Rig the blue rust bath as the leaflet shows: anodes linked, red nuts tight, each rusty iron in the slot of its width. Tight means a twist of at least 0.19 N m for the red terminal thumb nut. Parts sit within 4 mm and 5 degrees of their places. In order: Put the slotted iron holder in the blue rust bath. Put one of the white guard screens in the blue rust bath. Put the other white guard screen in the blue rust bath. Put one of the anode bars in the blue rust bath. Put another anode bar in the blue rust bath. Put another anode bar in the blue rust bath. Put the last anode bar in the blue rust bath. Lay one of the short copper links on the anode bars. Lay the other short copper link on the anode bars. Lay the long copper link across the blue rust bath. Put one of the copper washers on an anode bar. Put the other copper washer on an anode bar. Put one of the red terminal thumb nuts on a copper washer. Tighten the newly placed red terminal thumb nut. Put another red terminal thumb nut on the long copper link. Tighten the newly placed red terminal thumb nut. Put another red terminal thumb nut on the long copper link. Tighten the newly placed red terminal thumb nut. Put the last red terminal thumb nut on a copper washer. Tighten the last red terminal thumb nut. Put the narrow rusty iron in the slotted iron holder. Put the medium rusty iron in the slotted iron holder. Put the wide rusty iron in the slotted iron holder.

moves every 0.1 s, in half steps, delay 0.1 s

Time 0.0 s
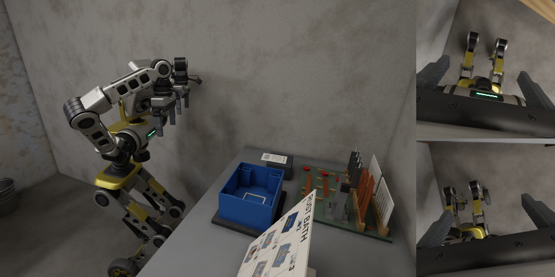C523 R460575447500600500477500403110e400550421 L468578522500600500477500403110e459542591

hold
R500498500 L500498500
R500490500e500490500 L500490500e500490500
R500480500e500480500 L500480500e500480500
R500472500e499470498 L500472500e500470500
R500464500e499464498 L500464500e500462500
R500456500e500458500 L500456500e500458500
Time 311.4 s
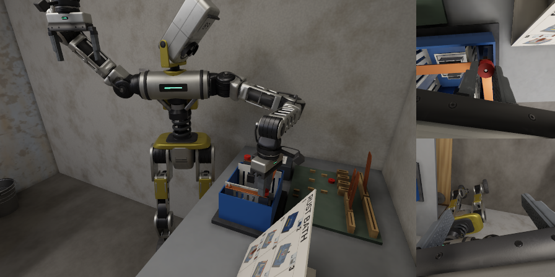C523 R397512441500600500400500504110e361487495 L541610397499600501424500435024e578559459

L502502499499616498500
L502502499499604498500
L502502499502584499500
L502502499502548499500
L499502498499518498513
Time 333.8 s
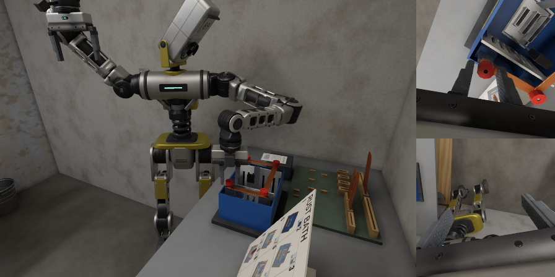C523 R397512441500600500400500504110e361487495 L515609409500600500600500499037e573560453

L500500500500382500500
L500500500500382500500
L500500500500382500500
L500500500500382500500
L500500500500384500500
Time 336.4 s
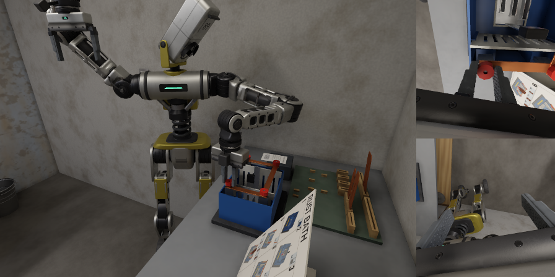C523 R397512441500600500400500504110e361487495 L515609409500600500573500432025e573558452

L500502500500620500500
L498502501500620500500
L498502501500618500500
L498502501500618500500
L498502501500620500500
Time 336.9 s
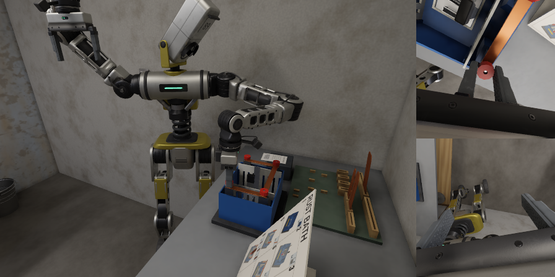C523 R397512441500600500400500504110e361487495 L515610409500600500472500404025e573557452

L498502501500620500500e504486500
L498502501500618500500
L499502503500618500500
L499502503500618500500
L499502503500616500500
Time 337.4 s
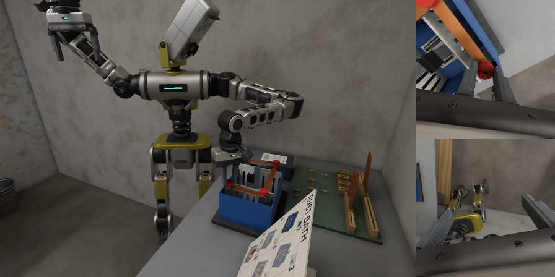C523 R397512441500600500400500504110e361487495 L515610409500600500401500483025e573555452

L501502502500604500500
L501502502500586500500
L500502500500550500500
L500502500500516500511
hold
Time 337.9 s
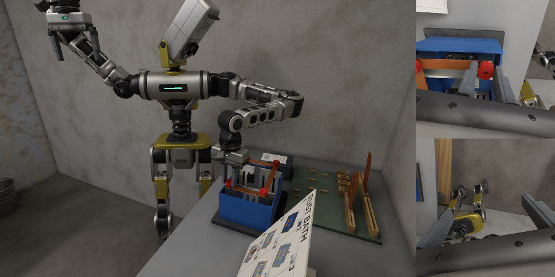C523 R397512441500600500400500504110e361487495 L515610409500600500421500562025e573554452

L500500500500492500500
L500498500500450500500
L500498500500406500500
L500500500500386500500
L500502500500382500500
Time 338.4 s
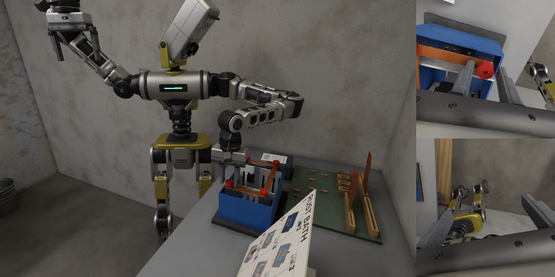C523 R397512441500600500400500504110e361487495 L515610409500600500405500531036e573555452

L500500500500382500500
L500500500500382500500e500500500
L500500500500382500500
L500500500500380500500
L500500500500380500500
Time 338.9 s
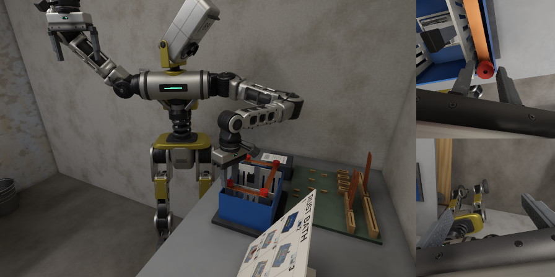C523 R397512441500600500400500504110e361487495 L515610409500600500430500429036e573556452

L500500500500382500500
L500500500498382501500
L500500500498382501500
L500500500500382500500
L500500500500382500500e497500497
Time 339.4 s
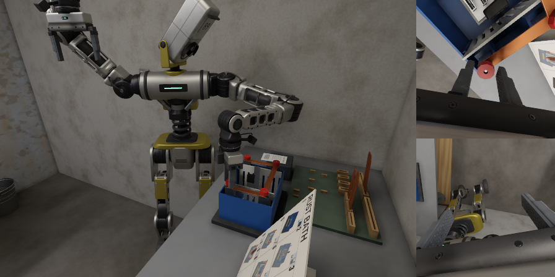C523 R397512441500600500400500504110e361487495 L515610410500600499533499406036e573558453

L500500500500382500500
L500500500500382500500
L500500500500382500500
L500500500500380500500
L500500500500380500500
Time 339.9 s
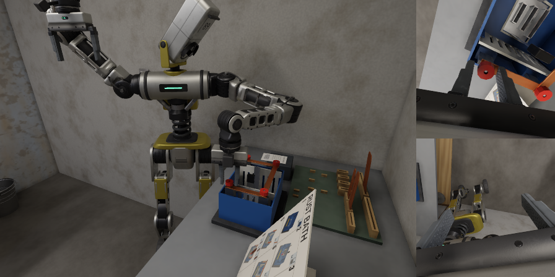C523 R397512441500600500400500504110e361487495 L515610410500600500599500488036e573560453

L500500500500382500500
L500500500500382500500
L500500500500382500500e500502500
L500500500500382500500
L500500500500384500500
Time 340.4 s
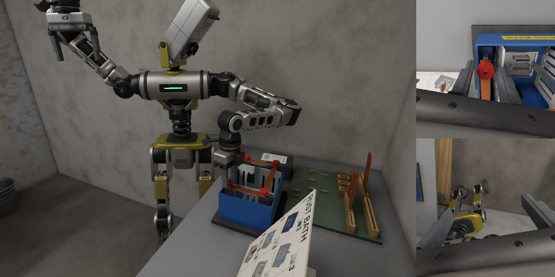C523 R397512441500600500400500504110e361487495 L515610410500600500554500584036e572562453

L500500500500396500500
L500500500500414500463
L500500500500450500500
hold
hold
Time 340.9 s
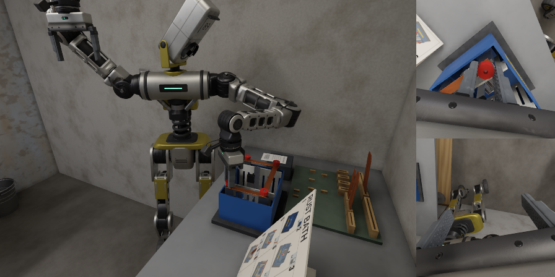C523 R397512441500600500400500504110e361487495 L515610409500600500474500597025e572563453

hold
hold
L500502500500548500500
L500502500500598500500
L500502500500618500500
L500502500500618500500
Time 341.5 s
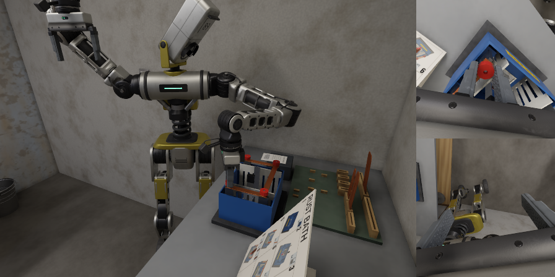C523 R397512441500600500400500504110e361487495 L515610409500600500509500600025e572563453

L500502500500618500500
L500502500500618500500
L500502500500618500500e501486497
L500502500500618500500
L500502500500620500500
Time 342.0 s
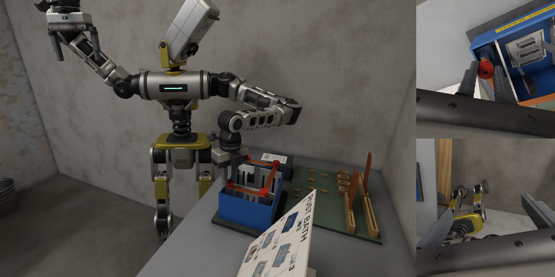C523 R397512441500600500400500504110e361487495 L515610410500600500593500536025e573560453

L500502500500620500500
L500502500500618500500
L500502500500618500500
L500502500500618500500
L500502500500618500500
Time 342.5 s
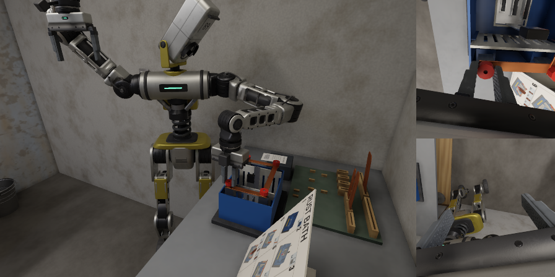C523 R397512441500600500400500504110e361487495 L515610409500600500574500432025e573559453

L500502500500620500500
L500502500500620500500
L500502500500618500500
L500502500500618500500e502490499
L500502500500618500500
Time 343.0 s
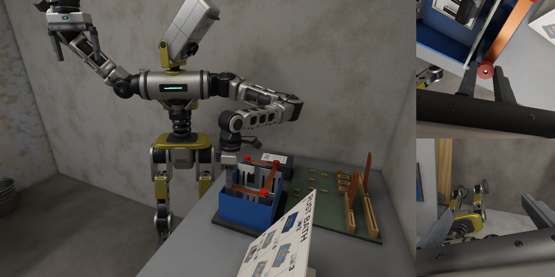C523 R397512441500600500400500504110e361487495 L515610409500600500472500404025e573557453

L500502500500618500500
L500502500500618500500
L500502500500620500500
L500502500500620500500
L500502500500616500500
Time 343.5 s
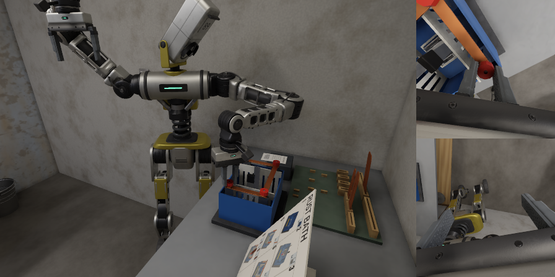C523 R397512441500600500400500504110e361487495 L515610409500600500401500483025e573555452

L500502500500604500500
L500502500500584500500e502490499
L500502500500550500500
L500502500500518500512
hold
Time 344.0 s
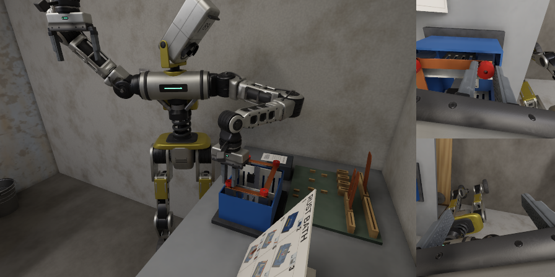C523 R397512441500600500400500504110e361487495 L515610409500600500421500561025e573554452

hold
hold
L500498500500490500500
L500498500500450500500
L500500500500406500500
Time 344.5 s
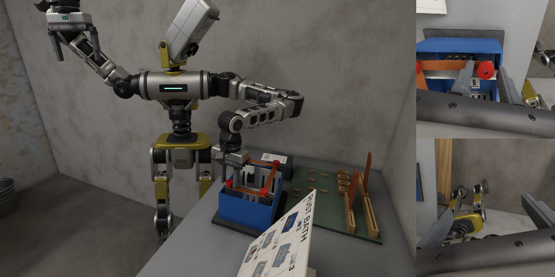C523 R397512441500600500400500504110e361487495 L515610409500600500420500560037e573554452

L500500500500386500500
L500500500500382500500
L500500500500382500500
L499500498500382500500
L499500498500382500500
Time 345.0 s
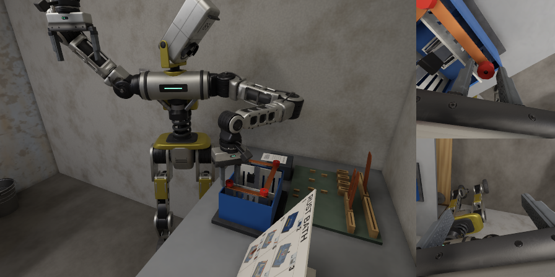C523 R397512441500600500400500504110e361487495 L515610410500600500406500465037e573556452

L500500500500382500500
L500500500500382500500e500498500
L500500500500382500500
L500500500498380501500
L500500500500380500500
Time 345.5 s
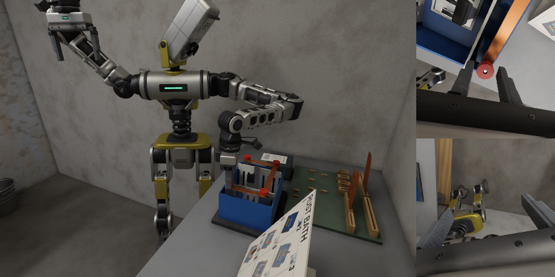C523 R397512441500600500400500504110e361487495 L515610409500600500489500401037e573556452

L501500502500382500500
L498500501500382500500
L500500500500382500500
L500500500500382500500
L500500500500382500500
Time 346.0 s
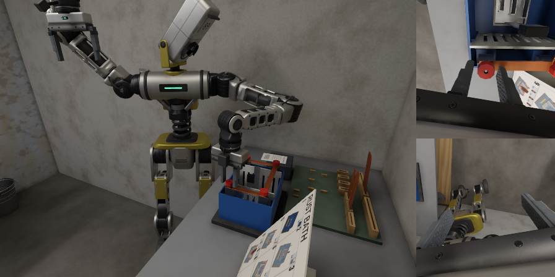C523 R397512441500600500400500504110e361487495 L515610409500600500585500447037e573559453

L500500500500382500500
L500500500500382500500e500502500
L500500500500382500500
L500500500500380500500
L500502500502380499500
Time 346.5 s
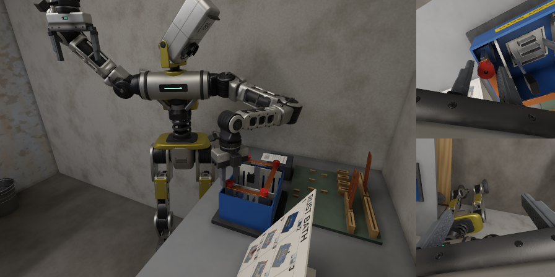C523 R397512441500600500400500504110e361487495 L515610409500600500585500552037e573561453

L500500500500382500500
L500500500500384500500
L500500500500396500500
L500500500500416500463
L500500500500450500500
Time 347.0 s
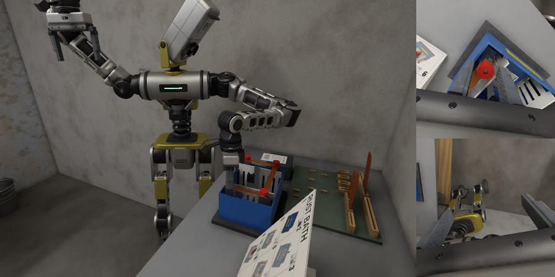C523 R397512441500600500400500504110e361487495 L515610409500600500495500600037e572563453

hold
hold
hold
hold
L500500500500550500500
L500500500500598500500
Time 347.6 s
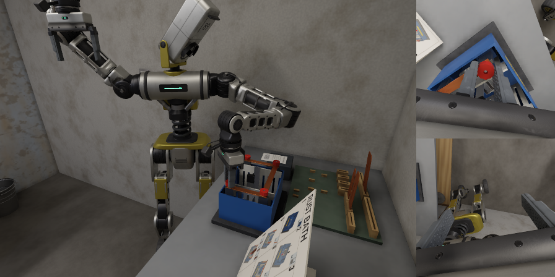C523 R397512441500600500400500504110e361487495 L515610409500600500473500596025e572564453

L500500500500616500500e504484498
L500500500500618500500
L500500500500620500500
L500500500500618500500
L500500500500618500500
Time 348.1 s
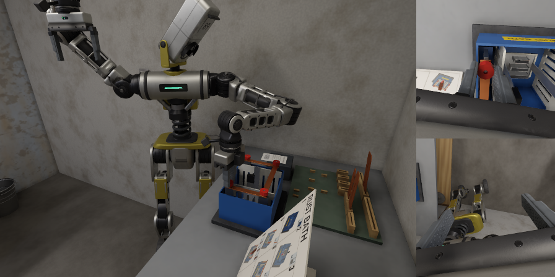C523 R397512441500600500400500504110e361487495 L515610409500600500568500573025e572561453

L500500500500618500500
L500500500500620500500
L500500500500620500500
L500500500500618500500
L500500500500618500500
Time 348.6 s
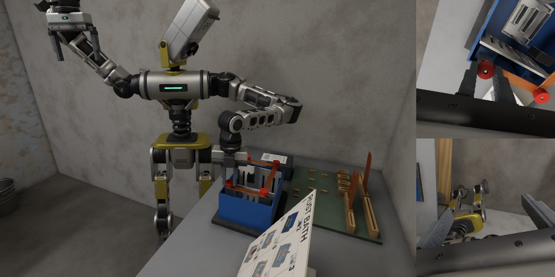C523 R397512441500600500400500504110e361487495 L515610409500600500596500471025e573560453

L500500500500618500500
L500500500500618500500e504488500
L500500500500618500500
L500500500500620500500
L500500500500620500500
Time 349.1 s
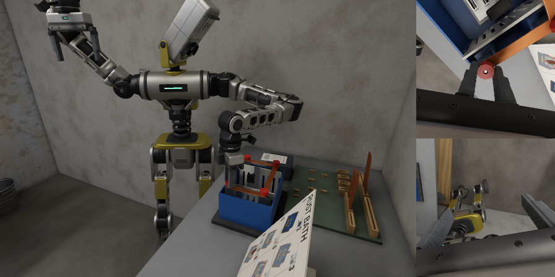C523 R397512441500600500400500504110e361487495 L515610409500600500517500401025e573557452

L500500500500618500500
L500500500500618500500
L500500500500618500500
L500500500500618500500
L500500500500618500500e502488499
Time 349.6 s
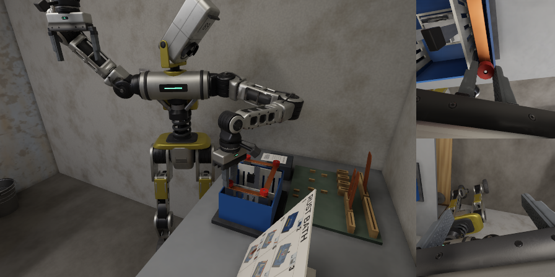C523 R397512441500600500400500504110e361487495 L515610409500600500419500442025e573556452

L500500500500620500500
L500500500500618500500
L500500500500604500500
L500500500500584500500
L500500500500550500500
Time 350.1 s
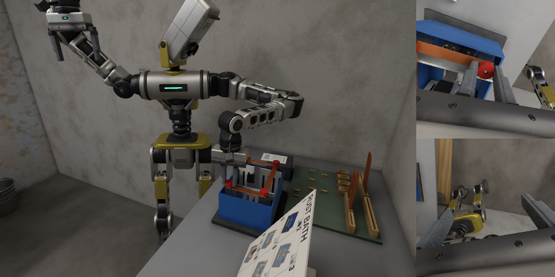C523 R397512441500600500400500504110e361487495 L515610409500600500410500543025e573554452

L500500500500518500512
hold
hold
hold
L500500500500492500500
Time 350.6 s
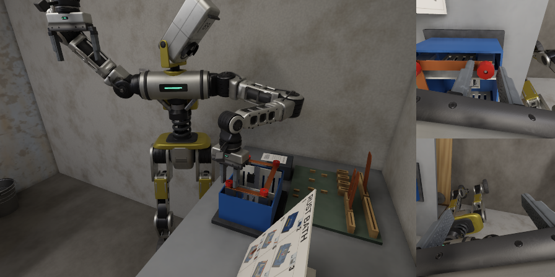C523 R397512441500600500400500504110e361487495 L515610409500600500422500562037e573554452

L500500500500450500500
L500500500500406500500
L498500501500386500500
L498500501500382500500
L500500500500382500500e500500500
